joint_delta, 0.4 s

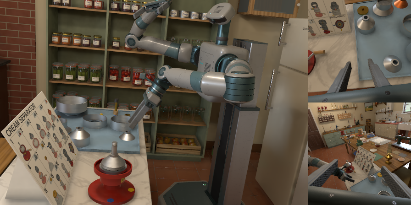R joints 94 30 -23 130 -94 91 61, 464 -52 598, 55 77 -33, 73 -63 -27, 128. L joints 95 67 -100 134 -121 70 66, 567 312 138, 52 -6 -85, -12 -99 -1, 50. Torso joints 643. Base. Camera 801 1526 601, -25 -93 -28, -97 23 9

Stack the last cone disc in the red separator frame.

R498501500503499499501500 L467403486561449480512500 T502 B500500500
